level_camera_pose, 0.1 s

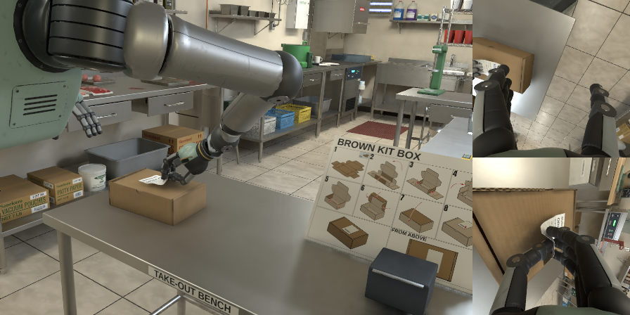R -176 431 1190, -68 62 39, -54 -79 30, 0, tips 0 -5 143, 23 2 144, 0 9 147, -23 5 145. L -476 331 1249, 20 98 -7, -92 21 34, 126, tips 0 76 145, 23 -74 147, 0 -74 147, -23 -74 147. Base. Camera 546, 1 30 96, 100 -5 0
R456608548432562539446421530000t500500500i500500500m500500500r500500500 L381583562520598493408521534126t500500500i500500500m500500500r500500500 B500500500

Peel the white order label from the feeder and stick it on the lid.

R455608548443576532434435537000t500499500i500502500m500501500r500502500 Lt500499501
